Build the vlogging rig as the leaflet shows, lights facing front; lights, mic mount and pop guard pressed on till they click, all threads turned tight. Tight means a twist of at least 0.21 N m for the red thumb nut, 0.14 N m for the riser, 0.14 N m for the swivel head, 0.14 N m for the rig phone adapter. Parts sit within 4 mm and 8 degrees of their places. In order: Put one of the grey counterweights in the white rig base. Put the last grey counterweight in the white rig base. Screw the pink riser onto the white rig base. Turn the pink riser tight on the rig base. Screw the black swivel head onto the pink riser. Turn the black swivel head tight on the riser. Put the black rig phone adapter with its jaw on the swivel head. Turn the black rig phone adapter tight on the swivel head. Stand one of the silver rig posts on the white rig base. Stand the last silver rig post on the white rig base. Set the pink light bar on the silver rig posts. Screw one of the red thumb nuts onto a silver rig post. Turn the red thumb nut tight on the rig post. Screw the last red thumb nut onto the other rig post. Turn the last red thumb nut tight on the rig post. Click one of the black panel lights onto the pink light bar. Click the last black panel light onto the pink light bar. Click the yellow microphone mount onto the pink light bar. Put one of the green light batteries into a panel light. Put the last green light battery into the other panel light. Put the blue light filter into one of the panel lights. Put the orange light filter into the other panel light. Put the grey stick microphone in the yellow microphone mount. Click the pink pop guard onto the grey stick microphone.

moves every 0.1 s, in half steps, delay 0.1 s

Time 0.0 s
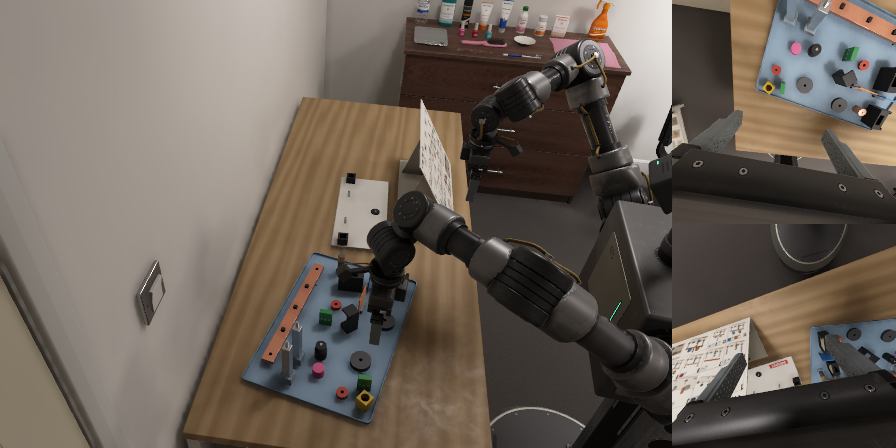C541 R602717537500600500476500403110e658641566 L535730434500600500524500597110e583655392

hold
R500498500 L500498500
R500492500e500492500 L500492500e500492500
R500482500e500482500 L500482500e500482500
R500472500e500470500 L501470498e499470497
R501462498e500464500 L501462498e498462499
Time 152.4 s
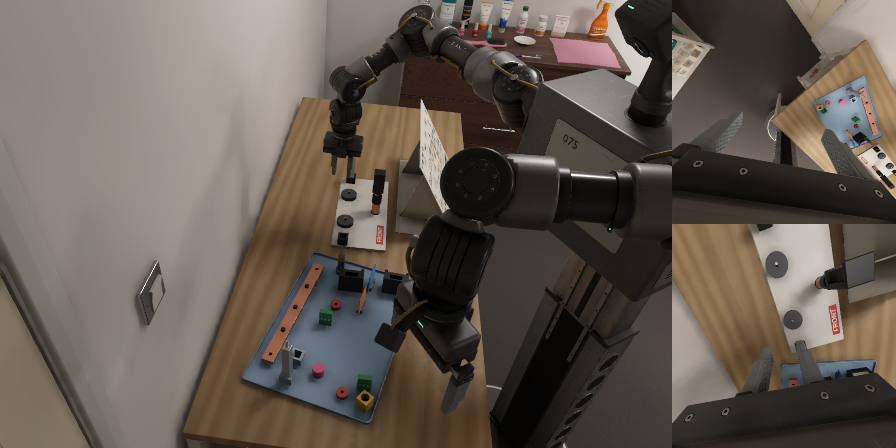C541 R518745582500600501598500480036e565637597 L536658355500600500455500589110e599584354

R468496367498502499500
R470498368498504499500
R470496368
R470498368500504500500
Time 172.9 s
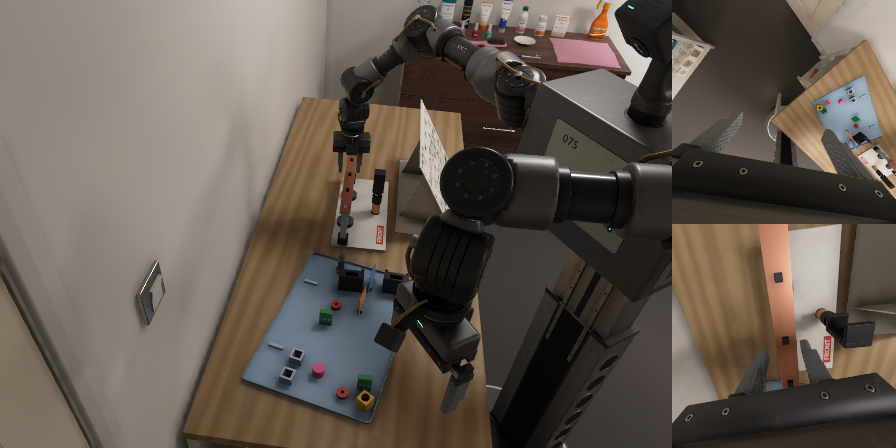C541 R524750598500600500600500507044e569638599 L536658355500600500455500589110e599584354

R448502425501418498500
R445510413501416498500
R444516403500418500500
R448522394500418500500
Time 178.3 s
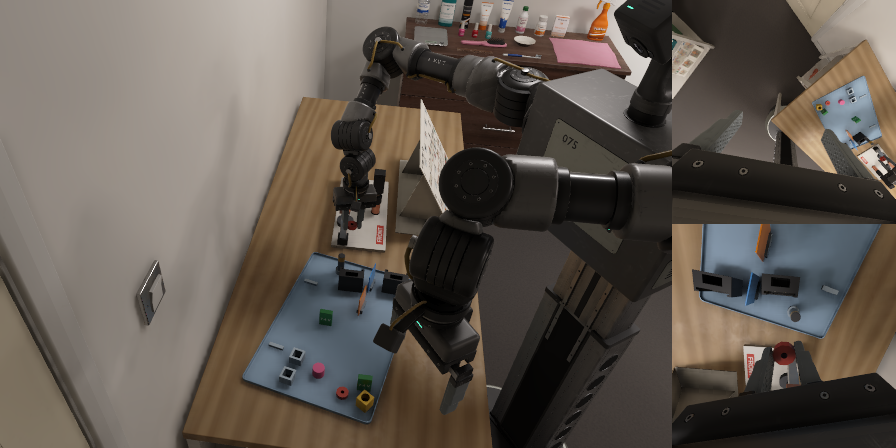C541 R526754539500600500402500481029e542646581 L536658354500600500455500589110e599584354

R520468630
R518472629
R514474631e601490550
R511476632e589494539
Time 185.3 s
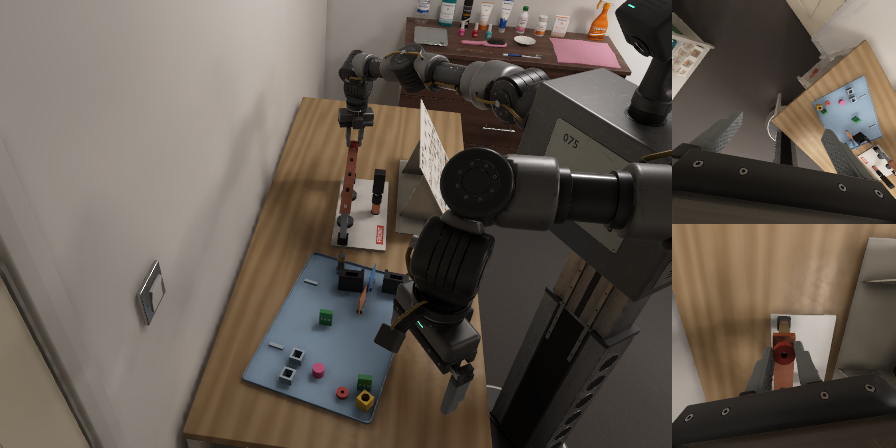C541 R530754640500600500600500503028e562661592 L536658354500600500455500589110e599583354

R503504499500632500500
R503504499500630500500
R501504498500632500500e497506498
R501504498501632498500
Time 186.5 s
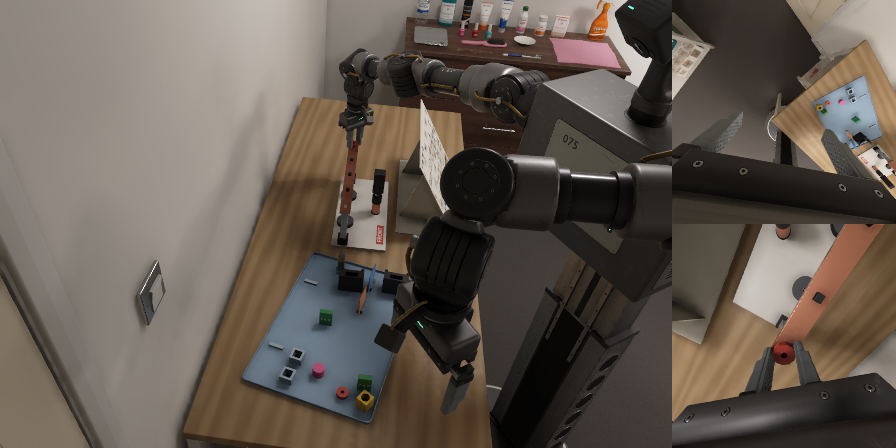C541 R530754640500600500415500447028e559664590 L536658354500600500455500589110e600584354

hold
hold
hold
R500500500
hold
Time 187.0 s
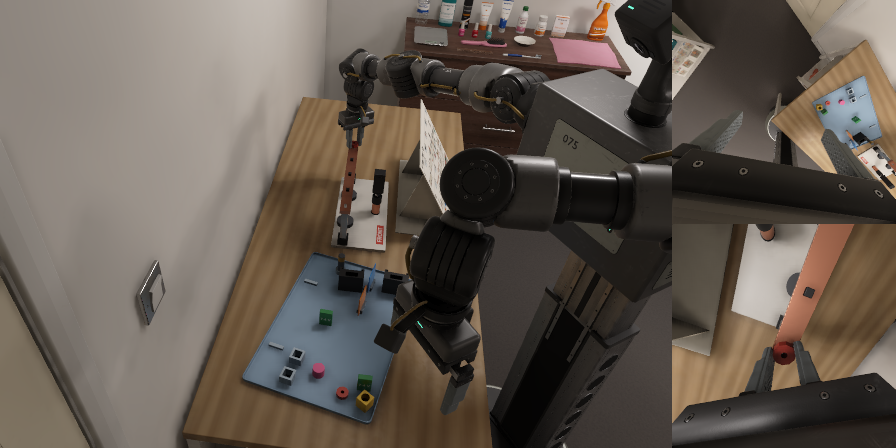C541 R530754640500600500411500454028e558664589 L536658354500600500455500589110e600584354

hold
hold
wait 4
R500500500500500500510
hold
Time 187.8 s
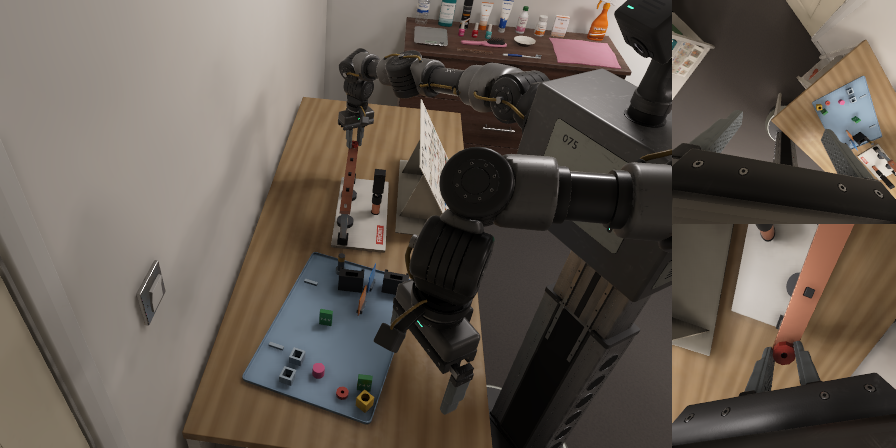C541 R530754640500600500411500454028e558664589 L536658355500600500455500589110e600584354

hold
hold
R500500500500488500500
R501500498500446500500
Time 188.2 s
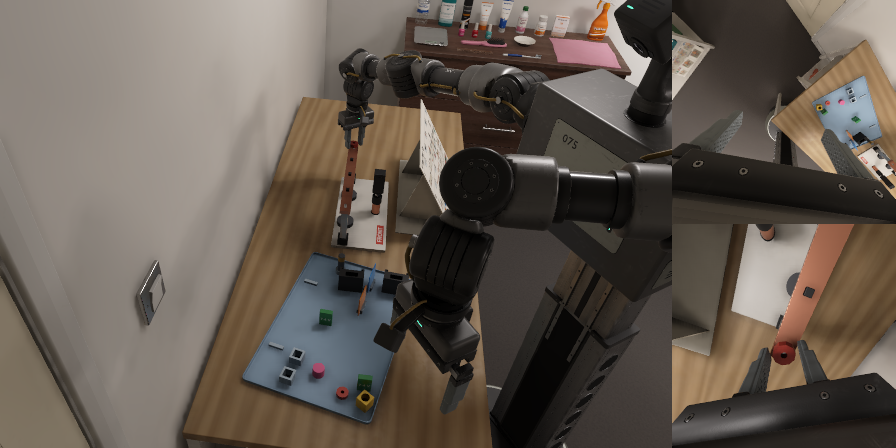C541 R530754640500600500411500454038e558664589 L536658355500600500455500589110e600584354

R502502501500402500500
R502502501500376500500e524488518
R502500501500372500500
R500496500500370500500
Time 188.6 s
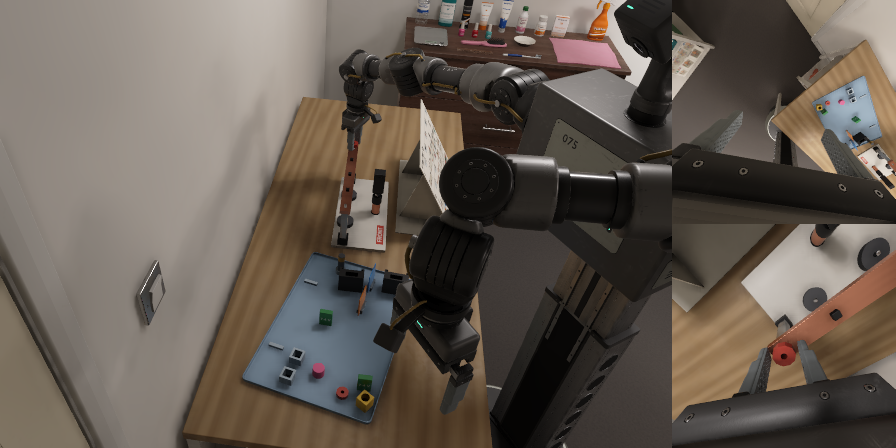C541 R530755640500600500457500410038e561663591 L536658355500600500455500589110e600584354

R500498500500370500500
R498498499500370500500
R498498499500370500500
R500498500500370500500
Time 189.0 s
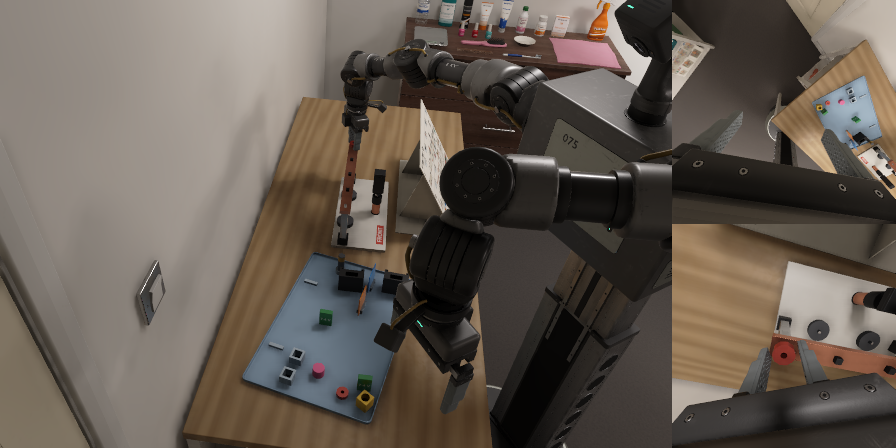C541 R530754640500600500543500410038e565658595 L536658355500600500455500589110e599584354

R500498500500372500500
R500500500500370500500
R499500502500372500500
R500500500500370500500
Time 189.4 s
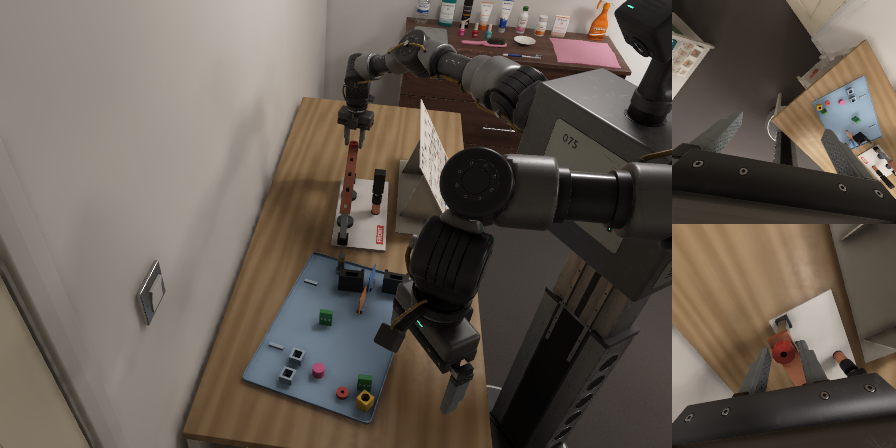C541 R530754640500600500597500475038e566652596 L536658355500600500455500589110e599584354

R500498500500372500500
R500500500500372500500
R500500500499372502500
R500500500497370501500
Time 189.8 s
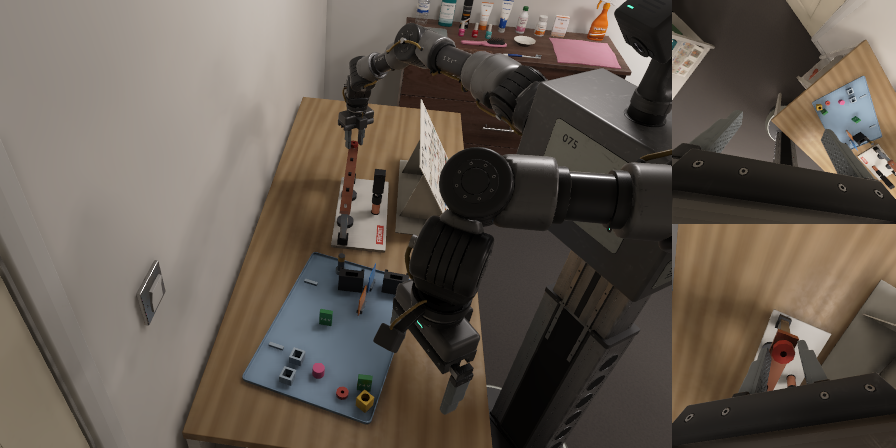C541 R530754640500600500581499559038e564647596 L536658355500600500455500589110e599584354

R500500500500370500500
R497500501500372500500
R499500502500382500478
R500500500500424500500
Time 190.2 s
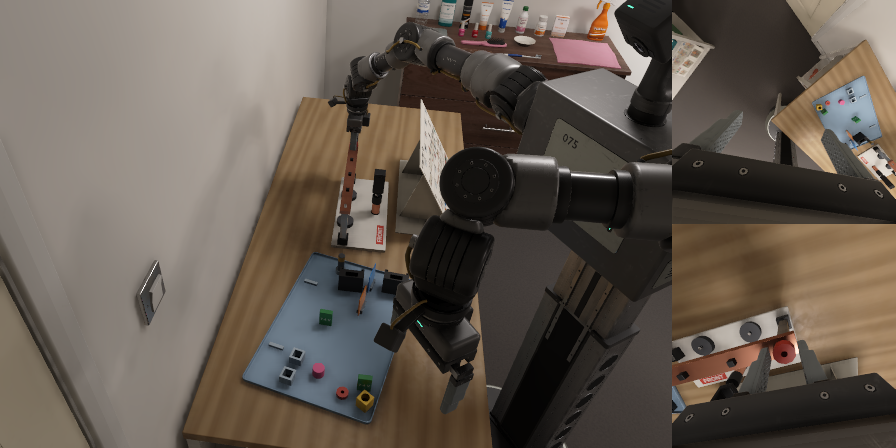C541 R530754640500600500507500600038e563646596 L536658355500600500455500589110e599584354

R502500501500468500500
hold
hold
hold
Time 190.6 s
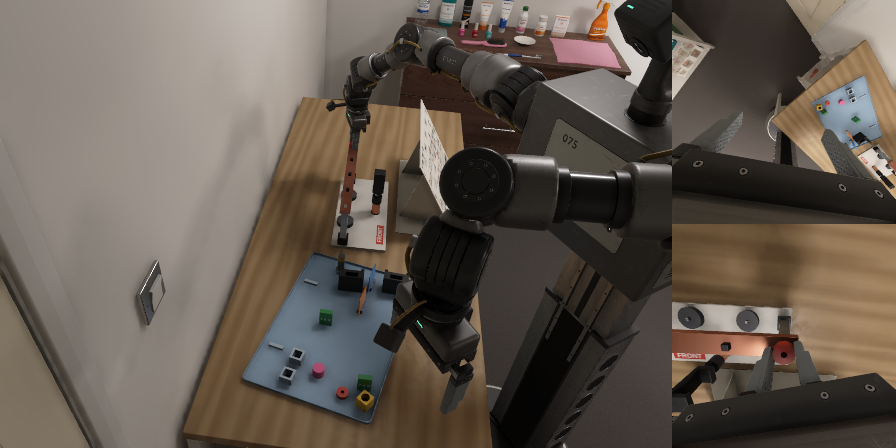C541 R530754640500600500483500599028e564646596 L536658355500600500455500589110e599584354

R500498500500510500500
R500498500500550500500e498500499
R500498500500592500500
R501498498500618500500
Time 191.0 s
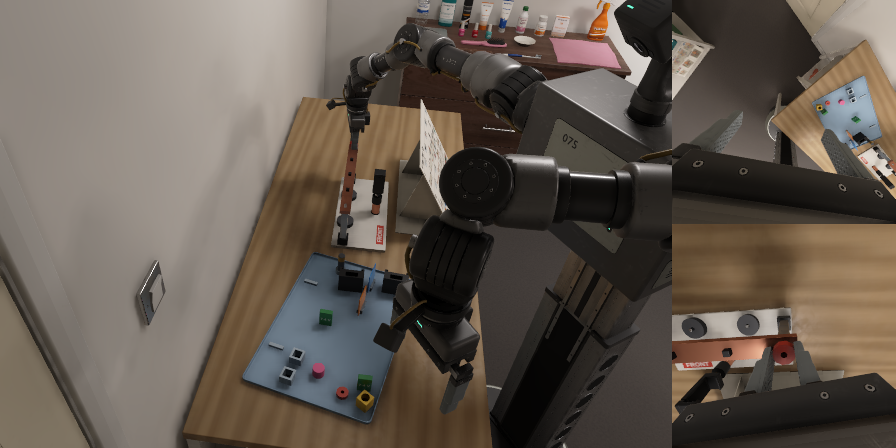C541 R530754640500600500504500600028e564646596 L536658355500600500455500589110e599584354

R501498498501622498500e500502500
R501498498501624498500
R501498498500622500500e505508503
R501498498500622500500
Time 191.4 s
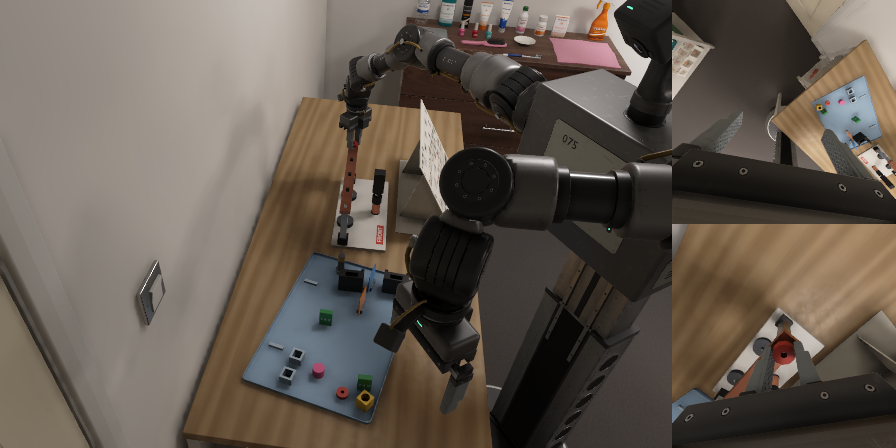C541 R530754640500600500576500565028e564647596 L536658355500600500455500589110e600584354

R502498501500622500500
R500498500500622500500
R501498498501622498500
R501500498501622498500
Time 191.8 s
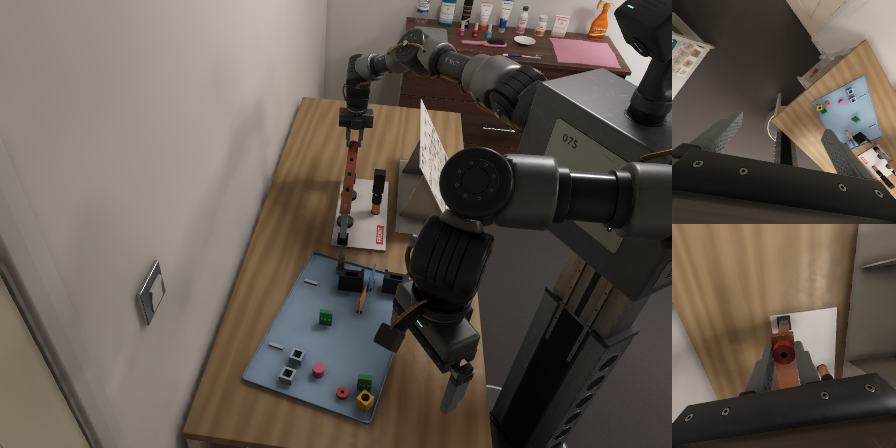C541 R530754640500600500599500488028e565651596 L536658355500600500455500589110e599584354

R501500498500622500500
R503500499500620500500
R501498498500620500500
R501498498500622500500
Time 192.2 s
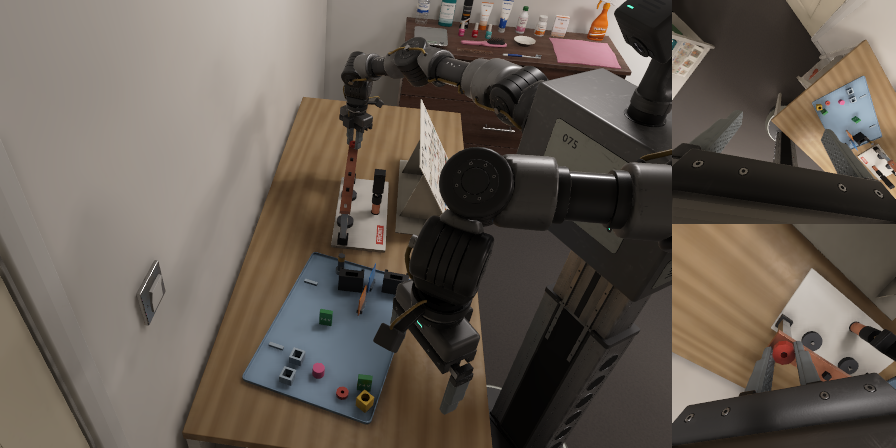C541 R530754640500600500558500419028e565657595 L536658355500600500455500589110e599584354

R501498498500622500500
R501498498500622500500
R501498498500622500500
R501500498500622500500
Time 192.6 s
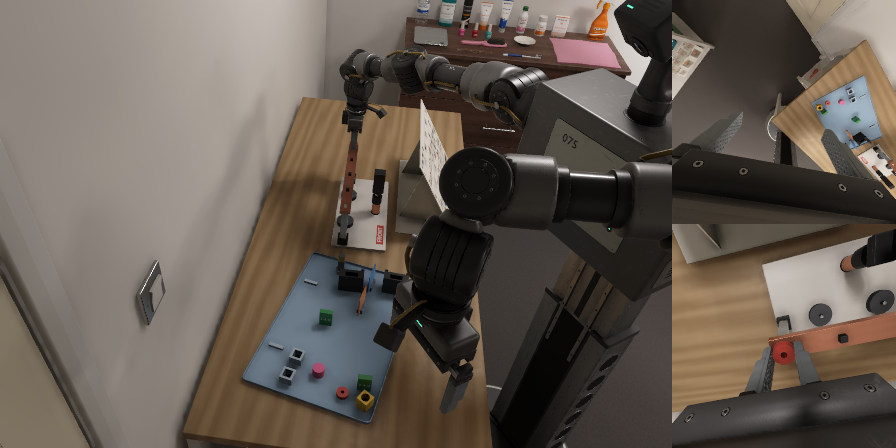C541 R530754640500600500479500402028e562662592 L536658355500600500455500589110e599584354

R500500500500622500500
R500498500498622499500
R500498500498622499500
R500498500500622500500
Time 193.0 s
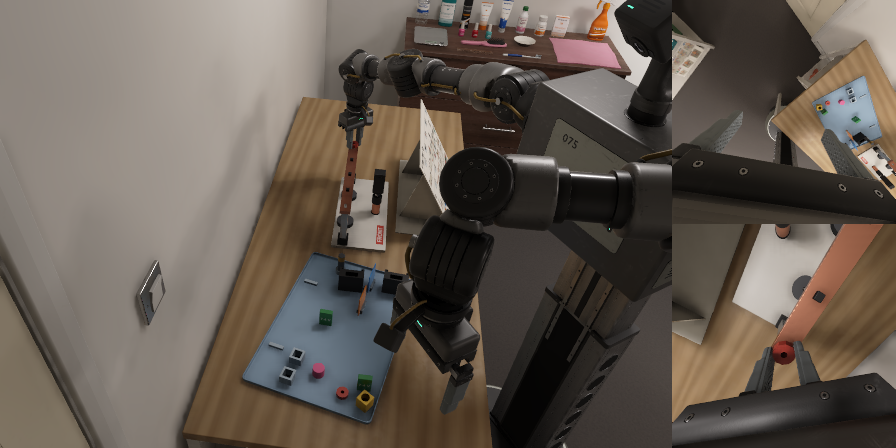C541 R530754640500600500414500449028e559663590 L536658355500600500455500589110e600584354

R501498498500622500500
R501498498500622500500
R501498498500612500500
R501498498500572500500
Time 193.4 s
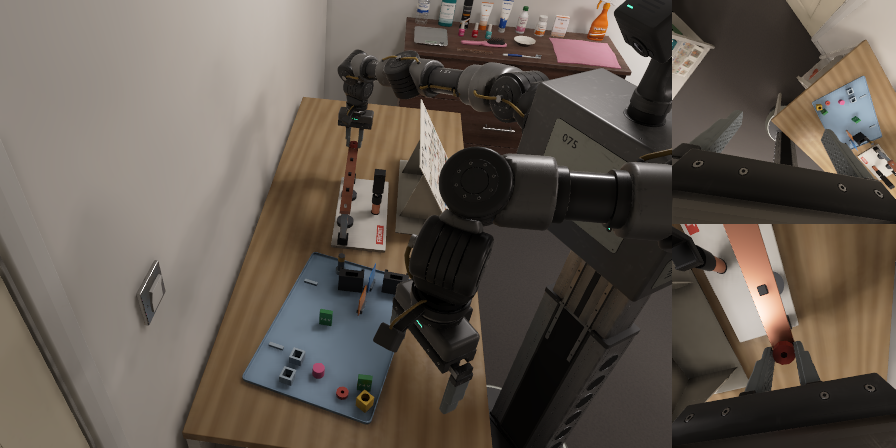C541 R530754640500600500404500528028e558664589 L536658355500600500455500589110e599584354

R501498498500532500500
hold
hold
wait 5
R501498498500500500511
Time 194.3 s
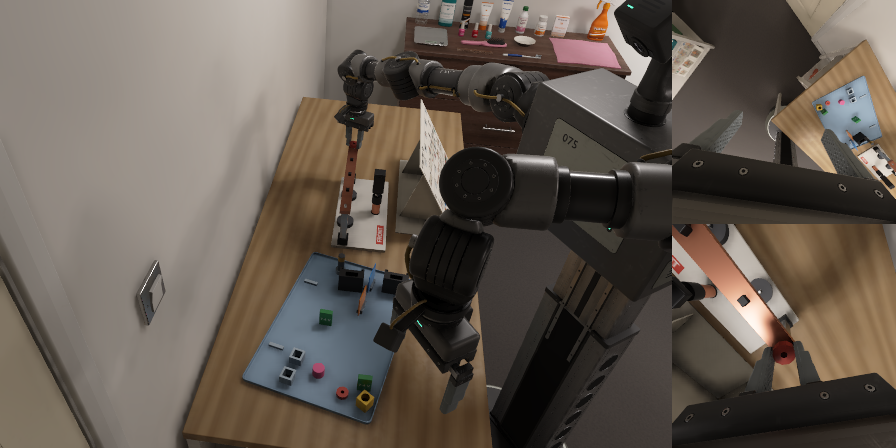C541 R530755640500600500413500549028e557664588 L536658355500600500455500589110e599584354

hold
hold
hold
R503498499500488500500
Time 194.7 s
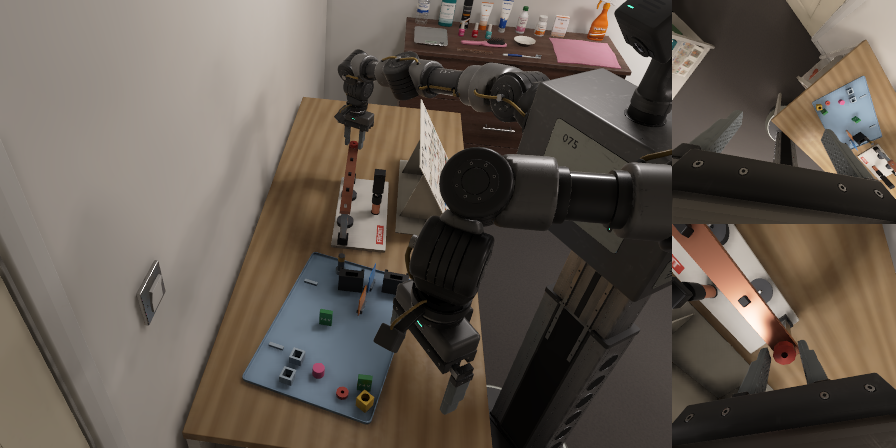C541 R530754640500600500413500549039e557664588 L536658355500600500455500589110e599584354

R503500499500448500500
R500500500500408500500e514494512
R500500500500384500500
R500496500500376500500
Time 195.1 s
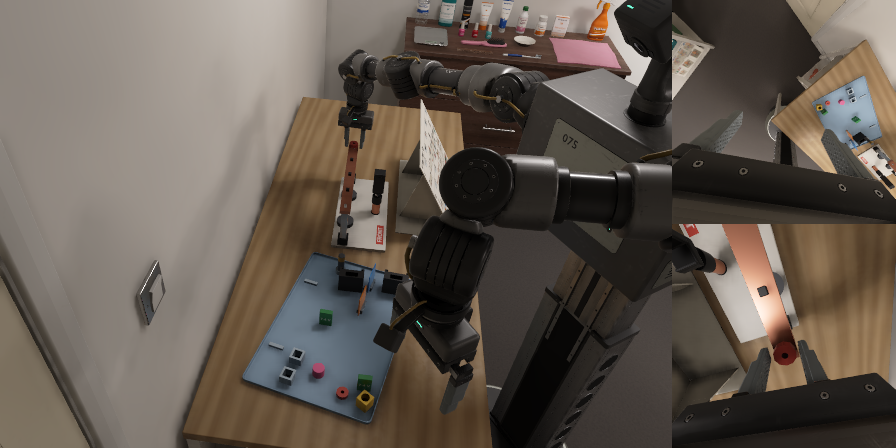C541 R530754640500600500400500510039e558664589 L536658355500600500455500589110e600584354

R501498498500376500500
R500498500500376500500
R500500500500378500500
R500500500500376500500
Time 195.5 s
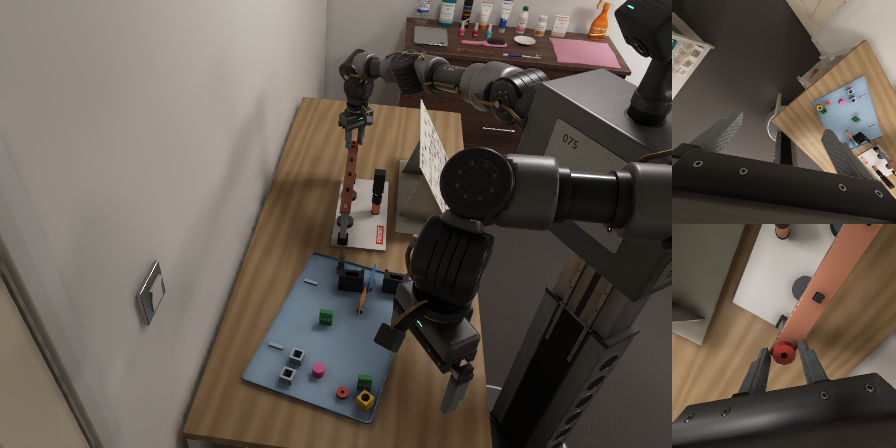C541 R530754640500600500426500432039e561662592 L536658355500600500455500589110e600584354

R501500498500378500500
R501498498500376500500
R500498500500376500500
R502498501500376500500
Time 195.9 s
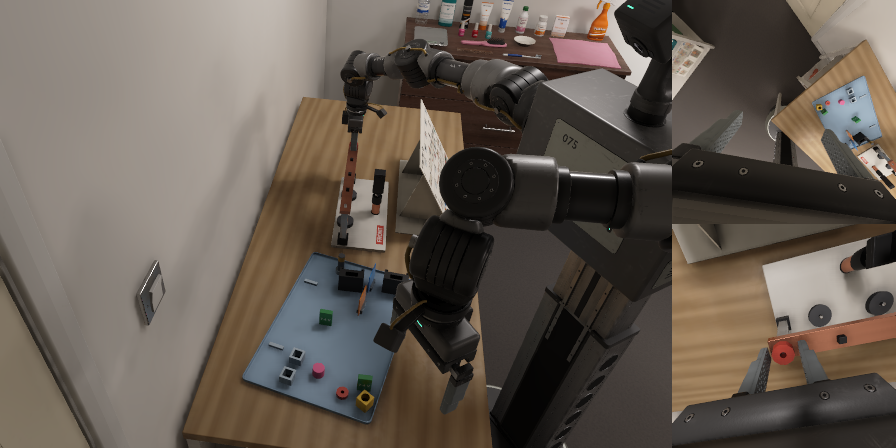C541 R530754640500600500501500400039e565658595 L536658355500600500455500589110e600584354

R500498500500378500500
R500500500500376500500
R500500500500378500500
R500500500500378500500
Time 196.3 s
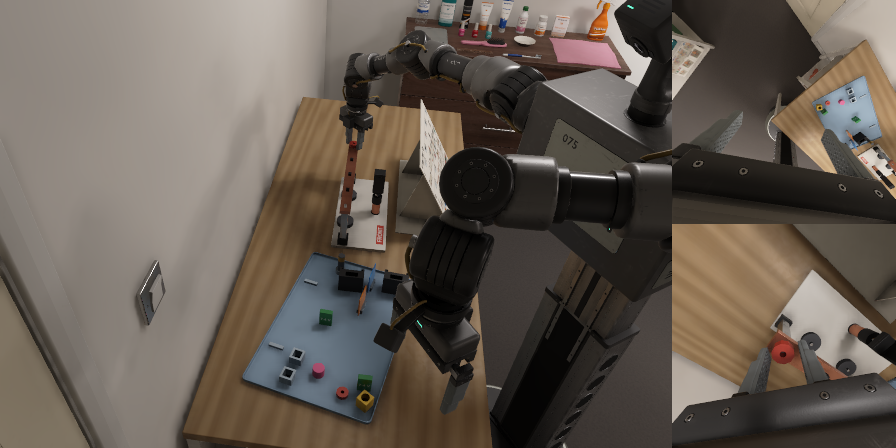C541 R530754640500600500575500434039e566653596 L536658355500600500455500589110e600584354

R500500500500378500500
R500500500500376500500
R500498500500376500500
R500498500499378502500
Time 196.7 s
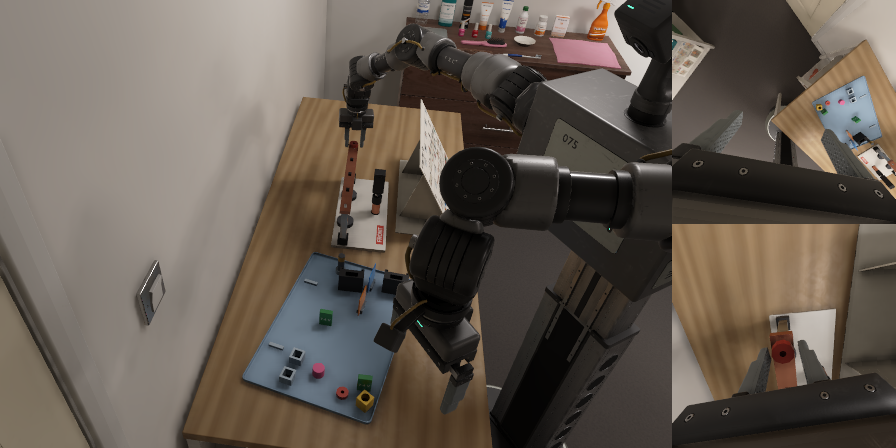C541 R531754640501600500599499512039e565648597 L536658355500600500455500589110e600584354

R500500500499378502500e496496499
R500500500500378500500
R499500502500378500500
R501500503500386500478
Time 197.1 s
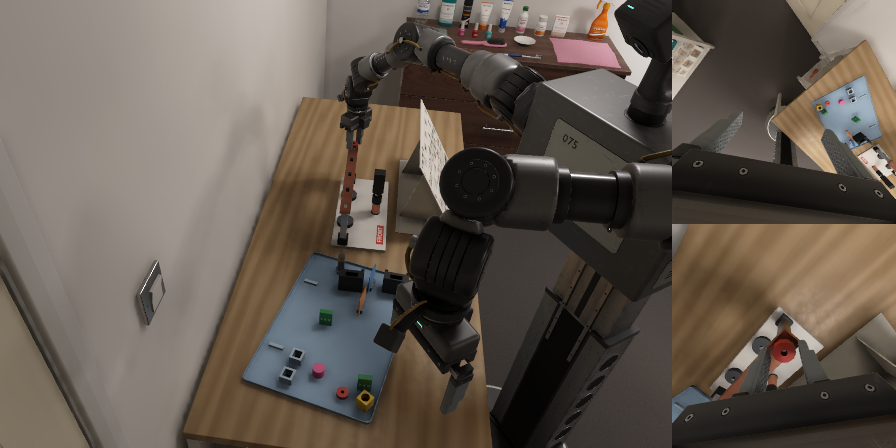C541 R531754640500600500558500581039e563645596 L536658355500600500455500589110e599584354

R502500501500428500500
R500500500500470500500
hold
R500500500500510500500
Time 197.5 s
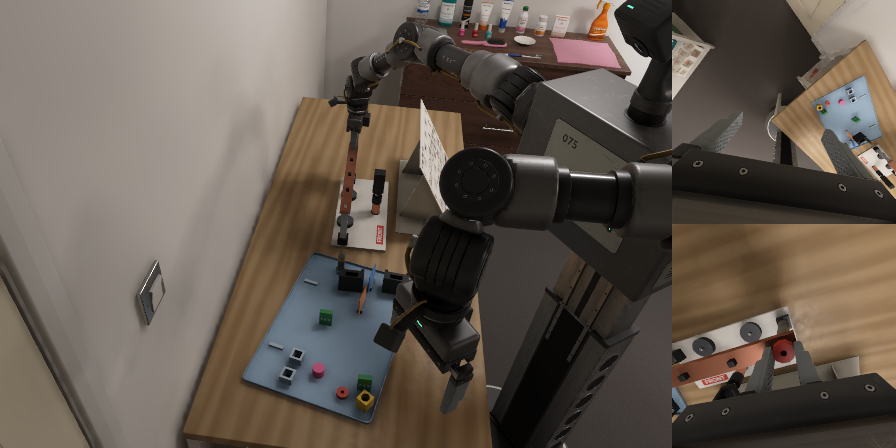C541 R531754640500600500519500598028e563645596 L536658355500600500455500589110e599584354

R500500500500552500500e500506500
R500500500500594500500
R500500500500618500500e500504500
R500500500500624500500
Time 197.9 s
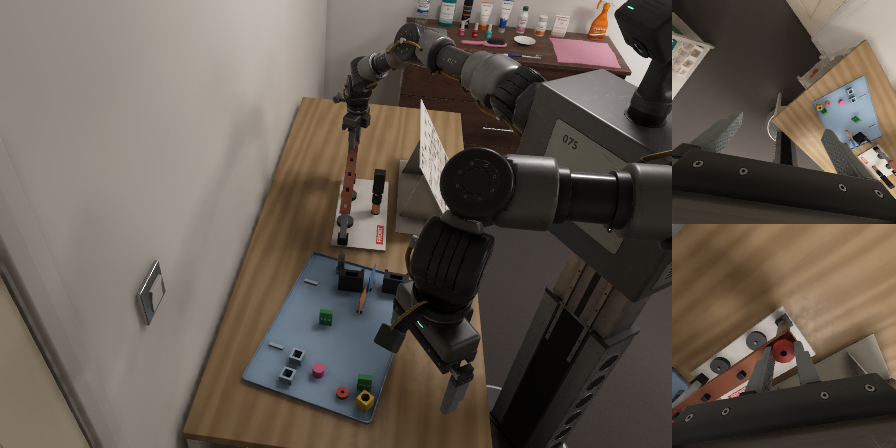C541 R530754640500600500557500582028e564646596 L536658354500600500455500589110e600584354

R500500500500624500500e503504502
R500500500500624500500
R503500499500624500500
R501500498500624500500
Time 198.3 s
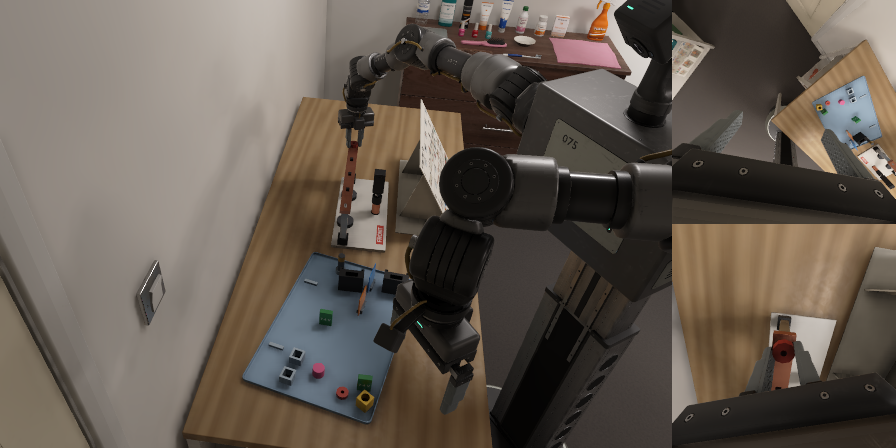C541 R530754640500600500599500513028e564647596 L536658355500600500455500589110e600584354

R501500498501624498500
R501500498501622498500
R503500499500622500500
R503500499500622500500
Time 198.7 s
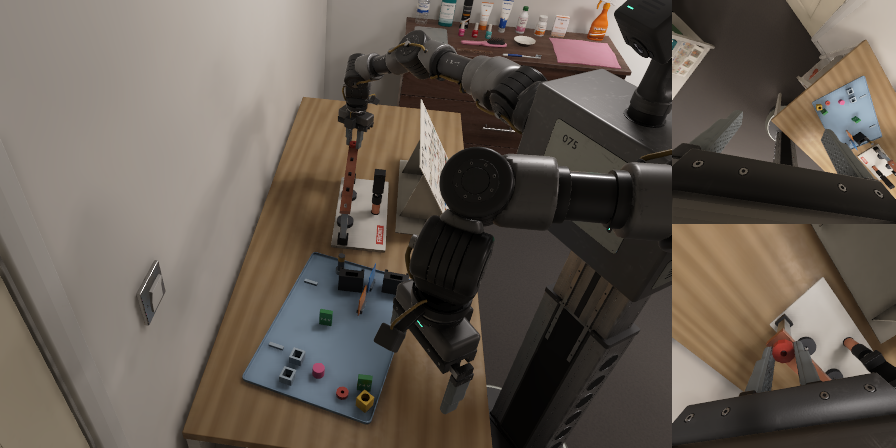C541 R530754640500600500576500435028e566653596 L536658355500600500455500589110e600584354

R503500499500624500500
R501500498498624499500
R501500498500624500500
R501500498500624500500
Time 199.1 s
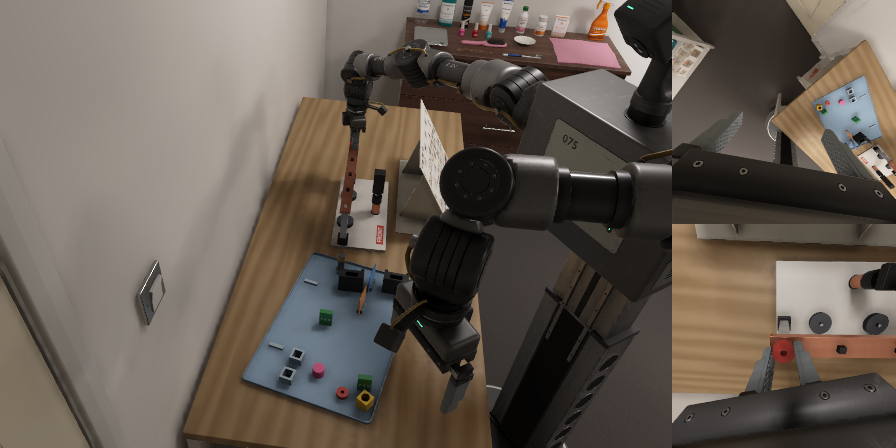C541 R530754640500600500502500400028e565658595 L536658355500600500455500589110e600584354

R501500498500622500500
R501500498500622500500
R501500498500624500500
R501500498500624500500
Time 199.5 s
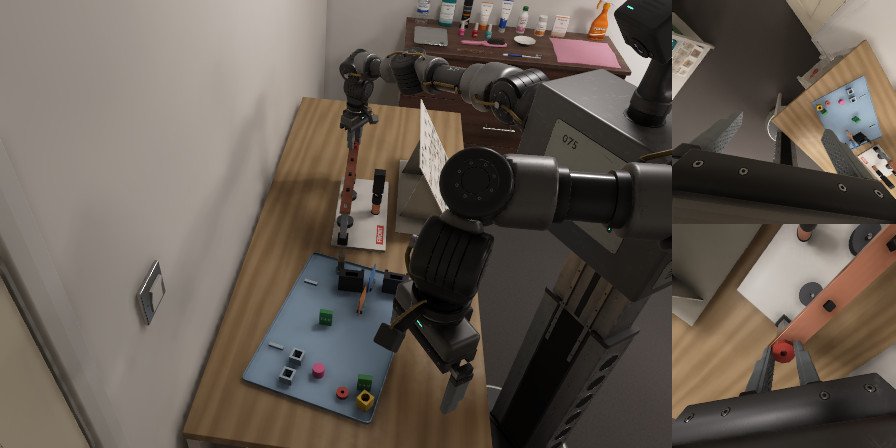C541 R530754640500600500427500431028e562662592 L536658355500600500455500589110e600584354

R500500500500624500500
R500500500500622500500
R502500501500624500500
R502500501500614500500
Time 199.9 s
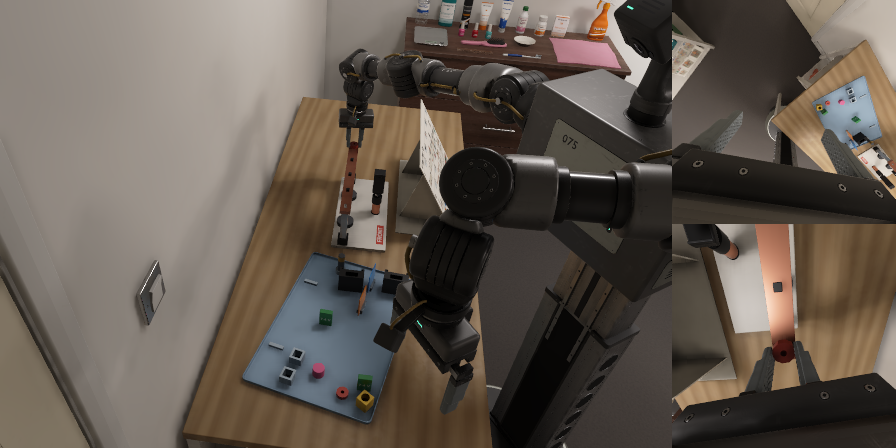C541 R530754640500600500400500507028e559664590 L536658355500600500455500589110e600584354

R502500501500574500500e493502496
hold
hold
hold
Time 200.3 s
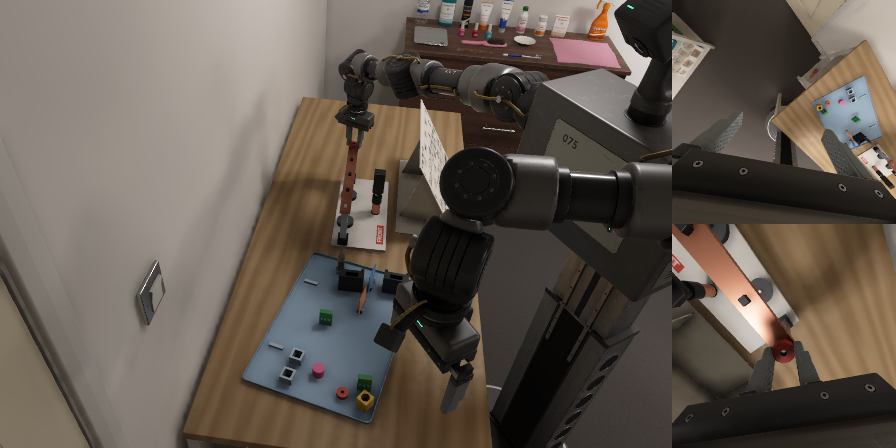C541 R530754640500600500413500548028e558664589 L536658355500600500455500589110e600584354

R501500498
R501500498500500500511
hold
hold
hold
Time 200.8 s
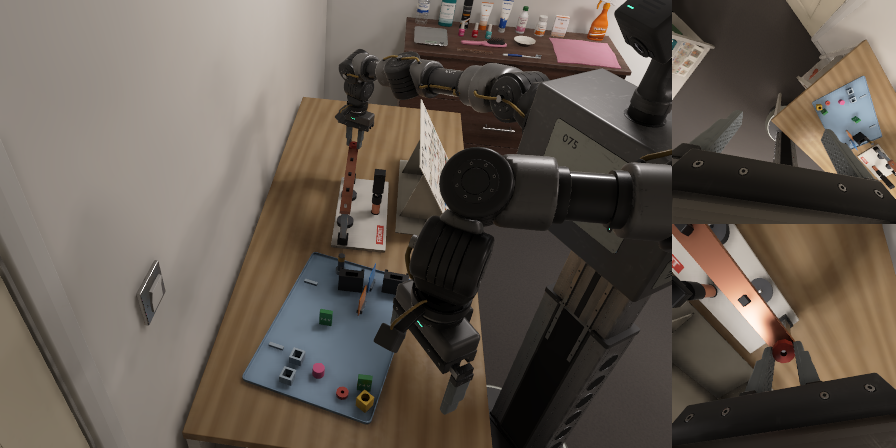C541 R530754640500600500413500549033e557664588 L536658355500600500455500589110e600584354

hold
R500498500500472500500
R500498500500426500500
R500498500500390500500
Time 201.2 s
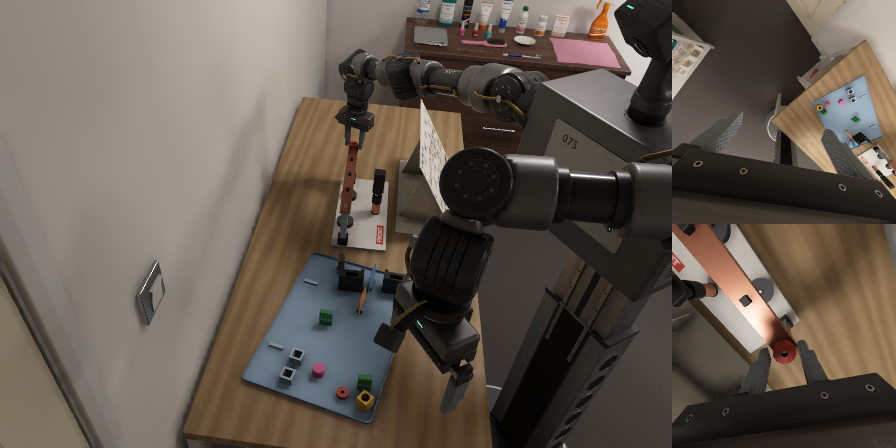C541 R530755640500600500410500544039e558664589 L536658355500600500455500589110e600584354

R500500500500378500500
R500500500500376500500
R501500498500376500500
R501498498500376500500e523486520
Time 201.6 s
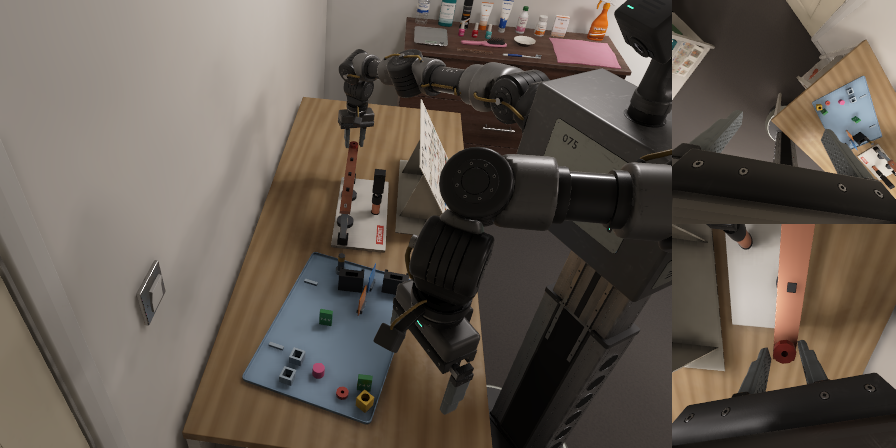C541 R530755640500600500405500469039e560663590 L536658355500600500455500589110e600584354

R502498501500378500500
R500498500500376500500
R501500498500378500500
R500500500500378500500
